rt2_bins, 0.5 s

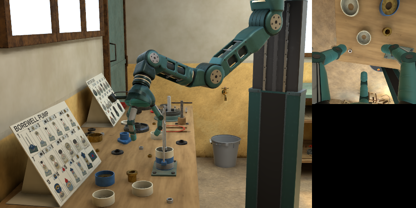R 635 -223 218, 0 0 -100, -99 -17 0, 87, tips 0 -52 153, 45 26 153, -45 26 153. Base. Camera 1630 517 565, -81 -55 -20, -56 83 -2

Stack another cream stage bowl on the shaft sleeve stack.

0 129 128 93 128 128 128 105 128 128 128 128 128 128 128 128 128 128 128 128
